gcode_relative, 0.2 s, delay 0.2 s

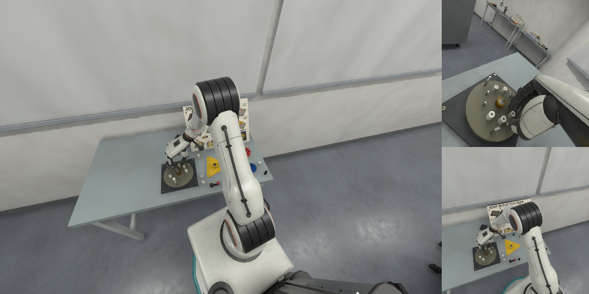R 564 116 44, 0 7 -100, 9 99 7, 16, tips 22 47 176, 34 85 178, 9 84 178, -15 59 81, -31 59 74. Camera 10 121 804, 56 -30 -77, -47 -88 0

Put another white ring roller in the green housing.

G91 G1 X-0.3 Y-0.3 Z6.7 A0.0 B0.0 C0.2 S21.0
M100 (ring) 0.0 -1.0 3.1
M100 (little) 0.4 -1.2 2.3
